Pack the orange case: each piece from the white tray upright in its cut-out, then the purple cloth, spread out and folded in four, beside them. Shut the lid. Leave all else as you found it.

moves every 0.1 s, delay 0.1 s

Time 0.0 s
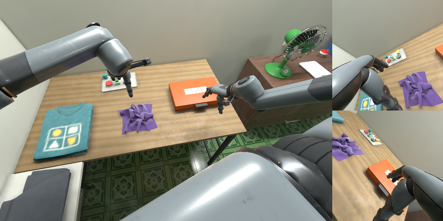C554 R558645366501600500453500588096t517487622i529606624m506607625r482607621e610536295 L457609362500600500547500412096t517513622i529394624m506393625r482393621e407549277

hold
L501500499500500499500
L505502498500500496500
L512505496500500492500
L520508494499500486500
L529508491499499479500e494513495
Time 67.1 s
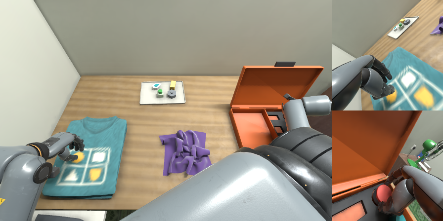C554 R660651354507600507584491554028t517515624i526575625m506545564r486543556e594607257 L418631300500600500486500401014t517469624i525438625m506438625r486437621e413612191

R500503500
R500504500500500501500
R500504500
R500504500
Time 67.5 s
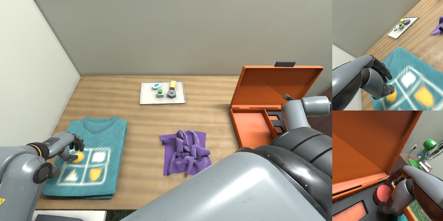C554 R660653355506600507584491554028t517515624i526574625m506545564r486543556e594607258 L418631300500600500486500401014t517469624i525438625m506438625r486437621e414612192

R500504499
R501500500
hold
R501500499
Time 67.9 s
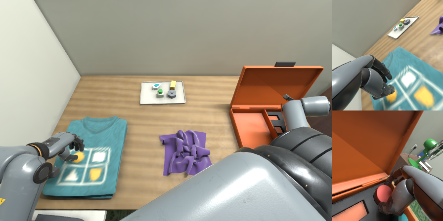C554 R660653355506600507584491554028t516514624i526574625m506545564r486543556e593607258 L418631300500600500486500401014t517469624i525438625m506438625r486437621e414612192

hold
hold
hold
R501498498501500500500
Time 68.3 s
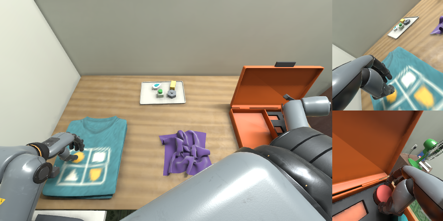C554 R660653354506600507584491554028t516514624i526574625m506545564r486543556e594607258 L418631300500600500486500401014t517469624i525438625m506438625r486437621e414612191

R502496498502500501500
hold
hold
hold
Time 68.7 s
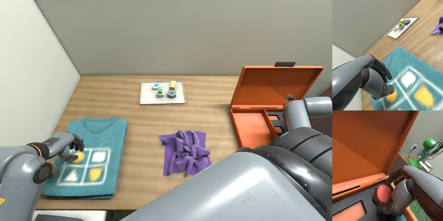C554 R660652354505599509584491554028t516514624i526574625m506545564r486543556e594607257 L418631300500600500486500401014t517469624i525438625m506438625r486437621e413612192

R500501500
R500502500
R500503499
R501504499
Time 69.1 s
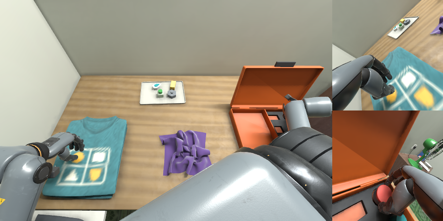C554 R660652354505599509584491554028t516514624i526574625m506545564r486543556e594607257 L418631300500600500486500401014t517469624i525438625m506438625r486437621e414612191

R501505499
R500499500
R501498499
hold
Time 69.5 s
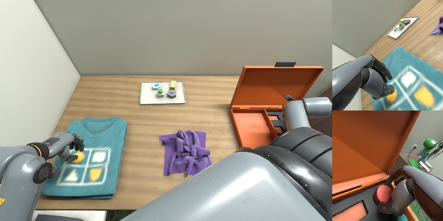C554 R660652354505599509584491554028t516514623i526574625m506545564r486543556e593607257 L418631300500600500486500401014t517469624i525438625m506438625r486437621e414612191

hold
hold
hold
hold
R499501500
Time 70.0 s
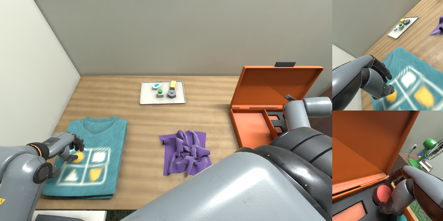C554 R660652354505599509584491554028t517514624i526574625m506545564r486543556e593607257 L418631300500600500486500401014t517469624i525438625m506438625r486437621e414612191

R498501501
R498502501
R499503500
R500504500
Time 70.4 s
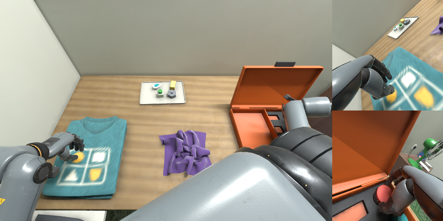C554 R660652354505599509584491554028t516514623i526574625m506545564r486543556e593607257 L418631300500600500486500401014t517469624i525438625m506438625r486437621e413612191

R500504500
R500499500
hold
R501499500
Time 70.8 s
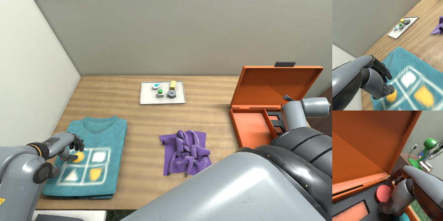C554 R660653355505599509584491554028t516514623i526574625m506545564r486543556e593607258 L418631300500600500486500401014t517469624i525438625m506438625r486437621e414612192

hold
hold
hold
R500501500t502512499i499490498
